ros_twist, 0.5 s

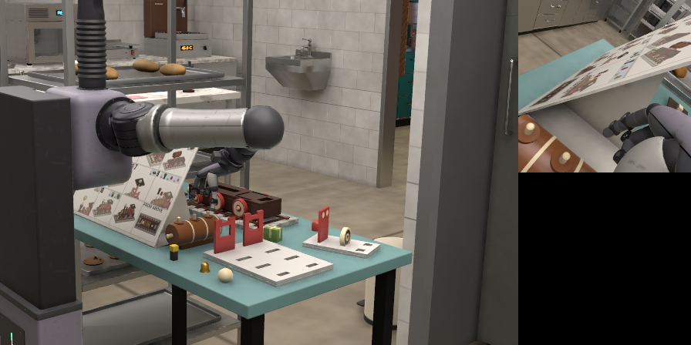R 302 -78 104, -26 0 -97, -2 100 1, 48, tips 13 -2 105, 13 80 106, 5 36 63, -8 34 55. Base. Camera -837 -1593 615, 64 73 -22, 76 -65 2

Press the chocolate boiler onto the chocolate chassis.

twist: {linear: {x: 0.000, y: -0.001, z: -0.001}, angular: {x: 0.00, y: 0.00, z: 0.00}}
gripper: {position: 0.053}
thumb: {thumb_x: 0.000, thumb_y: -0.006, thumb_z: 0.000}
index: {index_x: 0.004, index_y: 0.010, index_z: 0.000}
middle: {middle_x: 0.000, middle_y: 0.004, middle_z: 0.034}
ring: {ring_x: 0.000, ring_y: -0.002, ring_z: 0.023}
cmd_vel: {linear: {x: 0.000, y: 0.000}, angular: {z: 0.000}}
